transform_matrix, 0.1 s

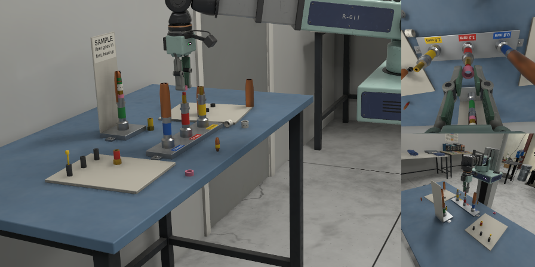R 607 267 1003, 0 0 -100, 5 100 0, 19. Camera -205 1782 1388, 43 -85 -29, -90 -44 -5
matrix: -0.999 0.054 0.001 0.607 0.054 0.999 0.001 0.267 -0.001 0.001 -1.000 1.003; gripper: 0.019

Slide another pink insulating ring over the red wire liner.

matrix: -0.999 0.054 0.000 0.607 0.054 0.999 0.002 0.267 0.000 0.002 -1.000 0.995; gripper: 0.011
